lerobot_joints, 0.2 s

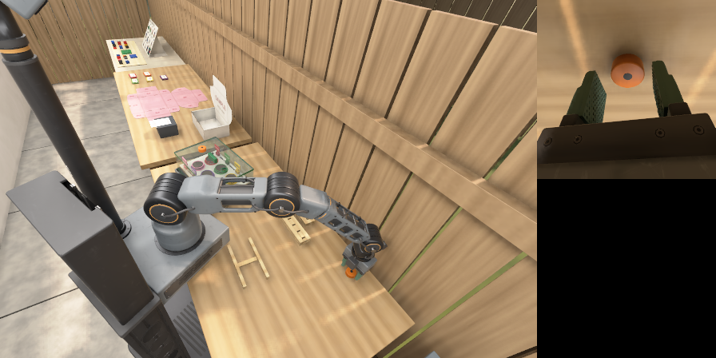R joints 56 74 51 0 54 -38, 397 -502 835, 0 0 -100, -30 -95 0, 54. Torso joints 577. Base. Camera -200 -493 1691, 62 40 -67, 59 -80 6
{"j1.pos": 56.1, "j2.pos": 74.5, "j3.pos": 51.3, "j4.pos": 0.0, "j5.pos": 54.4, "j6.pos": -38.5, "grip.pos": 57, "t1.pos": 576.7, "forward.pos": 0.0, "left.pos": 0.0, "turn_left.pos": 0.0}

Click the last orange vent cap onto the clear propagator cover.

{"j1.pos": 56.2, "j2.pos": 76.8, "j3.pos": 49.6, "j4.pos": 0.0, "j5.pos": 53.6, "j6.pos": -38.6, "grip.pos": 57, "t1.pos": 576.8, "forward.pos": 0.1, "left.pos": 0.0, "turn_left.pos": 0.0}
